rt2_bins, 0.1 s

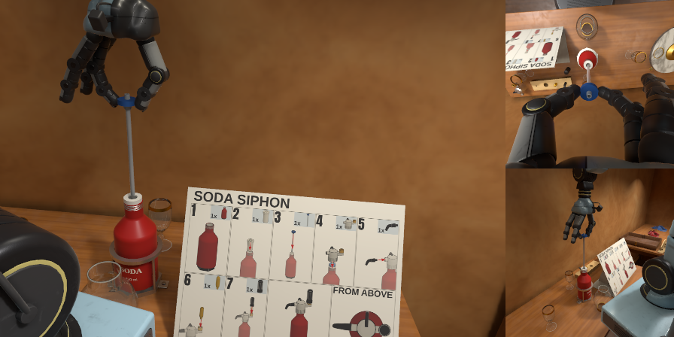R 458 84 430, 1 4 -100, -10 99 4, 28, tips 0 -28 175, 30 97 176, 0 23 178, -30 95 176. Camera -153 -309 632, 88 22 -43, 27 -96 7

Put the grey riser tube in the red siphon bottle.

0 128 127 122 128 128 128 233 128 128 128 128 128 128 128 128 128 128 128 128
